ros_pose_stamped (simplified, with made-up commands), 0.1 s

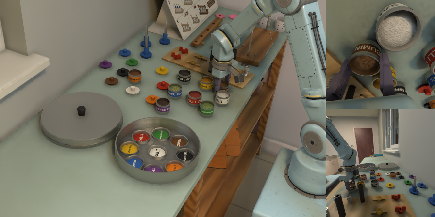R 456 -202 37, 0 0 -100, 26 96 0, 47. Camera 77 1107 920, 33 -73 -59, -89 -44 5
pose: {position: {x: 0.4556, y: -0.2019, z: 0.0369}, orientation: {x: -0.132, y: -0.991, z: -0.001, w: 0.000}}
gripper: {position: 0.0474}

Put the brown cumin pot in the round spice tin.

pose: {position: {x: 0.4555, y: -0.2019, z: 0.0469}, orientation: {x: -0.132, y: -0.991, z: -0.001, w: 0.000}}
gripper: {position: 0.0377}
